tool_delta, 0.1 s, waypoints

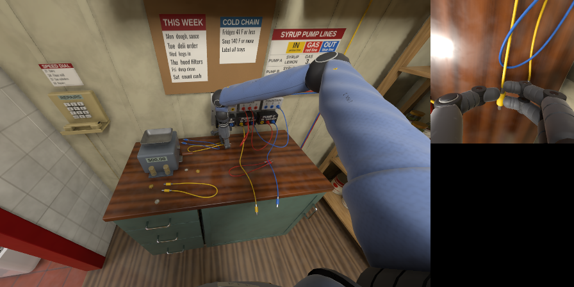R 69 659 747, 11 99 11, -23 -8 97, 5, tips 0 -15 158, 15 11 159, -15 13 160. Base. Camera 1602, 0 66 76, 100 0 0

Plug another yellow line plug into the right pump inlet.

R495486450498501481495t500518489i500487492m500484491 B500500500
